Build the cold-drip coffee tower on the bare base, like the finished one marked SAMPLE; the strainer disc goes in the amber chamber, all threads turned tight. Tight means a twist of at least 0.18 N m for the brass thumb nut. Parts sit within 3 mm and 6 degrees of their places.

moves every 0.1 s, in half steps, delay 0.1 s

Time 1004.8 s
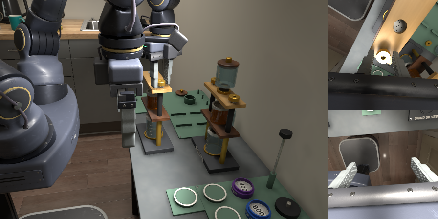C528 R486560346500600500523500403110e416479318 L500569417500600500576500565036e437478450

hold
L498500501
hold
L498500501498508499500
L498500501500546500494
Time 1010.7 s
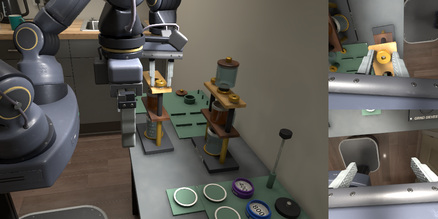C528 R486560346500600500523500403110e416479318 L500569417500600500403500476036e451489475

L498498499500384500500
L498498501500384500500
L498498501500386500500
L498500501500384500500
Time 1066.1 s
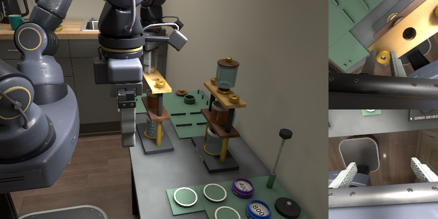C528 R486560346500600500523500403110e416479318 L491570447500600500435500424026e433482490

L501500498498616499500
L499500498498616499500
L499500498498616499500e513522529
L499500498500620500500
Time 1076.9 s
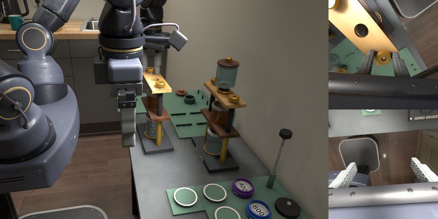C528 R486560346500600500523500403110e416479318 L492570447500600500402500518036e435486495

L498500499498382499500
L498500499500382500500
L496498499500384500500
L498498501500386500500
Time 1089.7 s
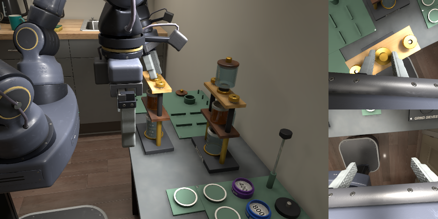C528 R486560346500600500523500403110e416479318 L497566432532594490470500405032e425476484

L532454536500494500540
L558480560500492500540
L574512569500490500540
L580532562500490500534
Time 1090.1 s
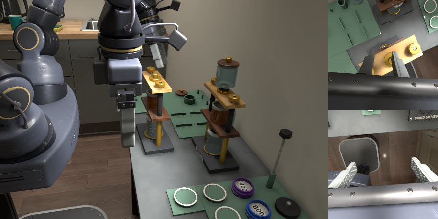C528 R486560346500600500523500403110e416479318 L505561440533594491474500404047e427477486

L581546552500490500500
L581552545501490498500
L583556538501490498500
L583556531501490498500e575552500
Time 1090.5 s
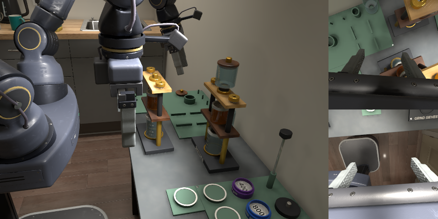C528 R486560346500600500523500403110e416479318 L524572451533594494481500402074e441485487

L587560524501490498500
L586560518501490498500
L586560512501490498500
L586560503499490498500
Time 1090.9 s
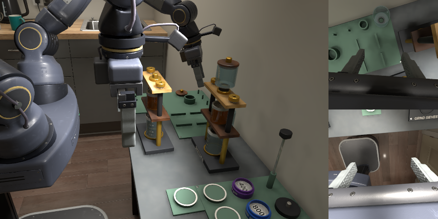C528 R486560346500600500523500403110e416479318 L540583455533594496487500401074e456498484

L588560498499490498500
L583556492501492498500
L570546488501494498500
L556536487501494498500
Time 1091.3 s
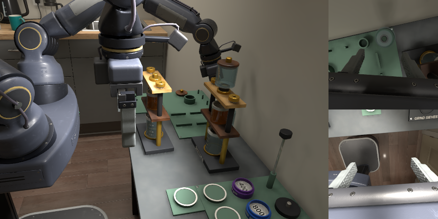C528 R486560346500600500523500403110e416479318 L558596455534594498493500400074e469514478

L529518492
L509504496
hold
hold
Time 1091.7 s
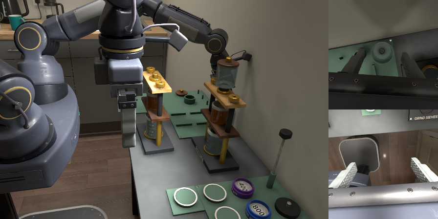C528 R486560346500600500523500403110e416479318 L564599453534594499496500400074e472518475

L498514501
L498530501
L498542501
L498542501
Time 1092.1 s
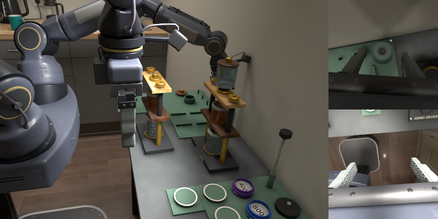C528 R486560346500600500523500403110e416479318 L564603453534594499496500400074e473521475

L498540501
L498536501
L498520501
hold
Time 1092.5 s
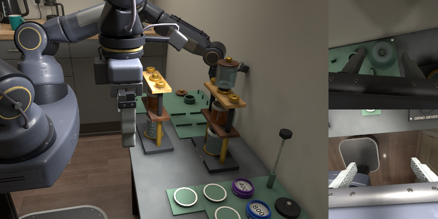C528 R486560346500600500523500403110e416479318 L564611453534594499496500400074e475524474

hold
L498498499500500500477
hold
hold
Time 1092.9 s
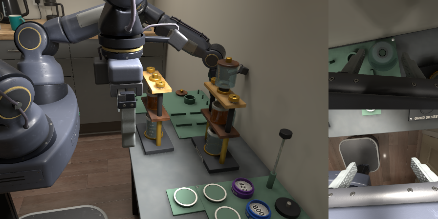C528 R486560346500600500523500403110e416479318 L564612453534594499496500400066e475524474

hold
L498498501
hold
L498498501500500500494
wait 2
L498472499
L498446499
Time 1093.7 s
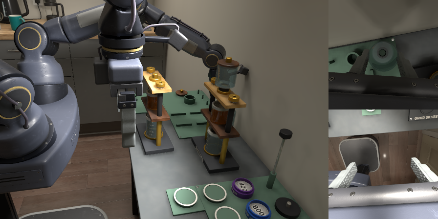C528 R486560346500600500523500403110e416479318 L564612453534594499496500400055e474524474

L496426499
L494424500
L488414497e481462509
L481400495e475452509
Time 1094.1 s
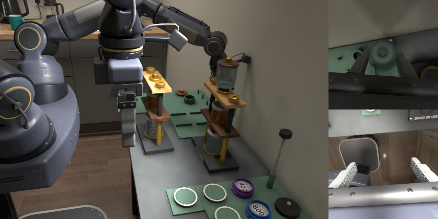C528 R486560346500600500523500403110e416479318 L563598453534594499496500400055e471516475

L469392493
L460396489
L448400485
L438410483
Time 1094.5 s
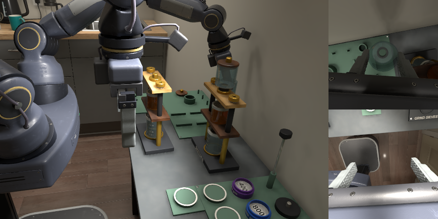C528 R486560346500600500523500403110e416479318 L557576451534594499496500400055e463502476

L429416480
L419424477
L412432473
L408442472
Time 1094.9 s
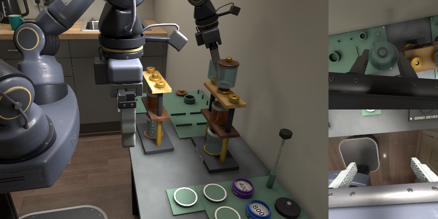C528 R486560346500600500523500403110e416479318 L540559446534594499496500400055e449488478

L405448469
L402456471
L398462469
L397466469
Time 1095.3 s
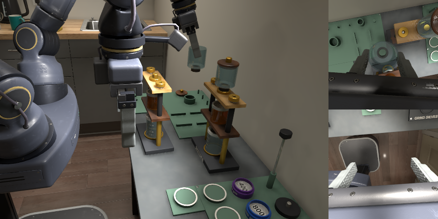C528 R486560346500600500523500403110e416479318 L520549440535594499496500400055e433478479

L395472466
L397480469
L414494474
L435504480
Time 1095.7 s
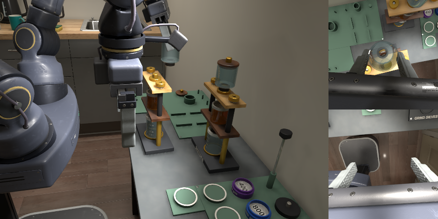C528 R486560346500600500523500403110e416479318 L502545434535594499496501400055e419473480

L463506490
hold
L498500501
hold
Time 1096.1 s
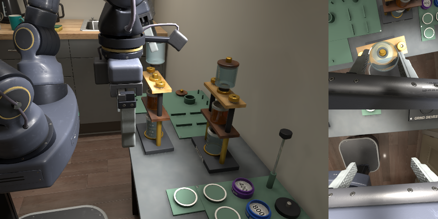C528 R486560346500600500523500403110e416479318 L496546432534594499496500400055e417472481

hold
hold
L498512501
L498526501e511504505
L498532501
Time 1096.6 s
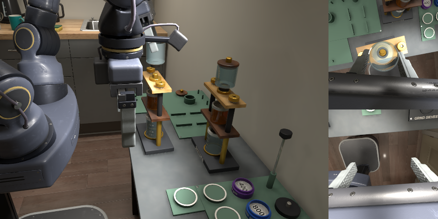C528 R486560346500600500523500403110e416479318 L496549432534594499496501400055e418473481

L498526501
L498526501
L498524501
L496514499
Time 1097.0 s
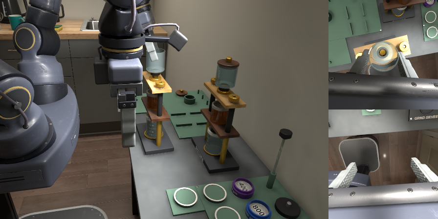C528 R486560346500600500523500403110e416479318 L496554432534594499496500400055e420473481

hold
hold
L498502501
L498502501500500500515
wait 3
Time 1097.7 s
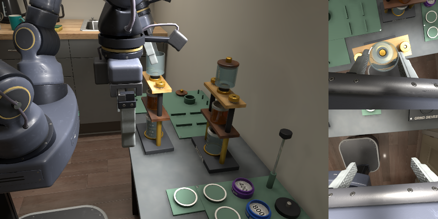C528 R486560346500600500523500403110e416479318 L496555432535594499496500400055e420473481

hold
hold
L498492501
L498464501
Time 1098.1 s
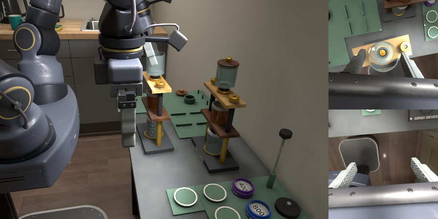C528 R486560346500600500523500403110e416479318 L496556432534594499496500400070e420473481

L498434506
L506422529499498504500
L514434560498496508463
L523474588497494510500
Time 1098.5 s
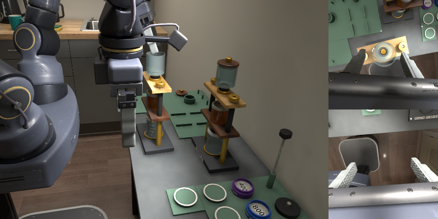C528 R486560346500600500523500403110e416479318 L497544435533594499497500400070e416473483

L528512601497492510500
L530544602499492510500
L529554597499492510500
L527560597499492510500
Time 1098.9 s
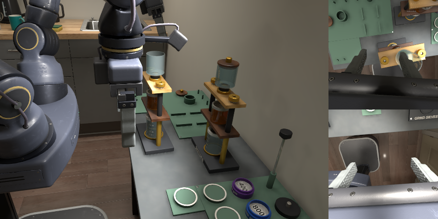C528 R486560346500600500523500403110e416479318 L503547455526597499502498400052e418475487

L525564594500492508500
L524568592500492508500
L525568590500494508500
L523568588499494510500
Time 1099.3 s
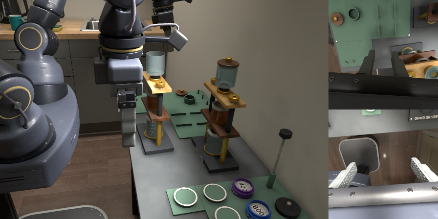C528 R486560346500600500523500403110e416479318 L509560474519598499507498400033e426479491

L525570588500492508500
L525572588500492508500
L526572586500494508500
L524574586500494508500
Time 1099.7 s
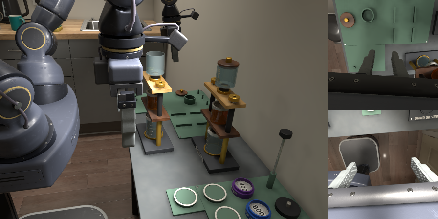C528 R486560346500600500523500403110e416479318 L515577494511599499513498401033e436488497

L524574584500494508500
L522576583502492509500e549566534
L522578583502492509500
L522576579500494506500
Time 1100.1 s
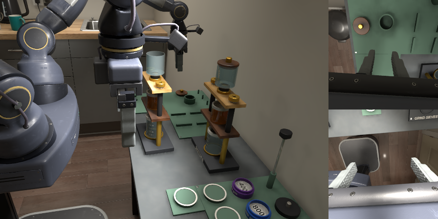C528 R486560346500600500523500403110e416479318 L520593512505600500518499402033e447501504

L522576577500494506500
L517572565500494506500
L514560547501496504500
L506532524
